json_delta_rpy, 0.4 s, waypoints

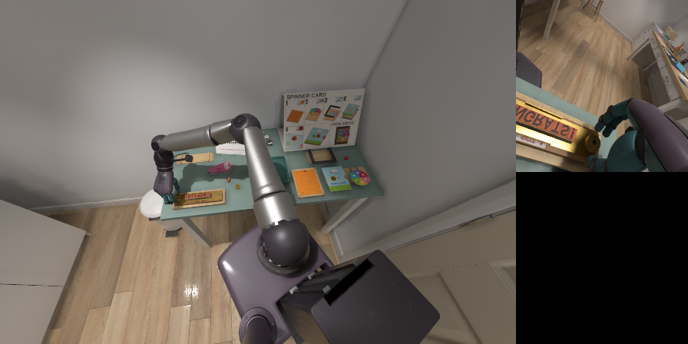R 508 231 61, 2 2 -100, -80 59 -1, 34, tips 15 22 125, 24 71 125, 6 71 125, -10 41 66, -22 39 60. Base. Head -32 56. Camera 4 116 790, 47 -30 -83, -53 -85 0

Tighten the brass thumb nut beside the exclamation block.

{"arm": {"position": {"x": -2.8, "y": 1.4, "z": -14.9}, "rotation": {"roll": -1.0, "pitch": 1.2, "yaw": 59.6}, "grip": 0.34, "thumb": {"thumb_x": 0.0, "thumb_y": 2.5, "thumb_z": 0.0}, "index": {"index_x": 0.0, "index_y": -2.0, "index_z": 0.0}, "middle": {"middle_x": 0.0, "middle_y": -2.5, "middle_z": 0.0}, "ring": {"ring_x": 0.1, "ring_y": -0.2, "ring_z": -0.7}, "little": {"little_x": 0.2, "little_y": 0.0, "little_z": 0.1}}}
